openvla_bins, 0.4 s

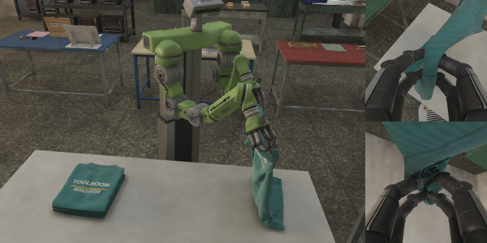R 333 117 1176, 35 92 -17, 87 -25 43, 0, tips 18 0 146, 18 8 148, -18 6 146, -18 -5 146. L 370 -60 1474, 30 94 -18, -90 22 -38, 0, tips 18 6 147, 18 -8 148, -18 -7 148, -18 4 146. Base. Camera 1160, 1 -86 -51

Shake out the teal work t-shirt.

95 150 146 138 138 142 0 128 128 128 128 128 128 128 128 128 128 128 128 95 150 146 143 132 139 0 128 128 128 128 128 128 128 128 128 128 128 128 128 128 128
